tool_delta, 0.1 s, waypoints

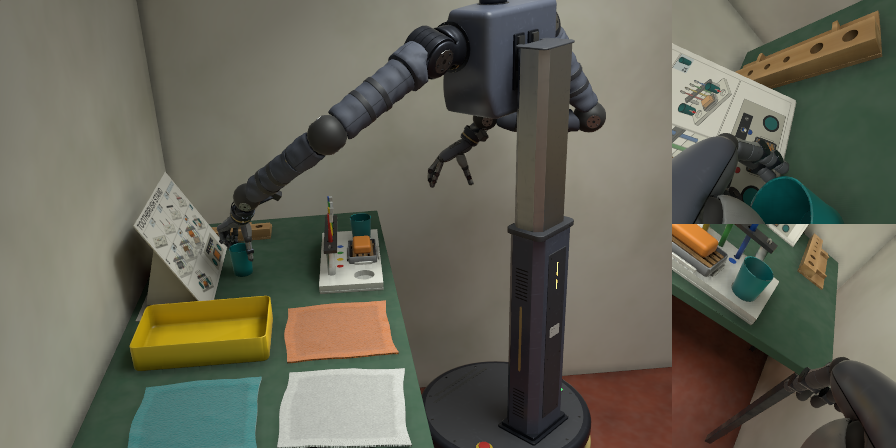R 302 766 2128, 0 100 0, -100 0 7, 96, tips 15 -12 123, 21 106 124, 4 106 125, -13 107 122, -28 104 102. L -331 838 1876, 0 100 0, 60 0 -80, 85, tips 15 4 124, 24 -97 126, 6 -97 125, -10 -40 66, -21 -39 60. Base. Camera 906, -3 38 92, 100 7 0

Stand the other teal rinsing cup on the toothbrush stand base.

R500500500500500500500 L500500500500500500499i500501500m500501500r500500500l500500499 B499500500
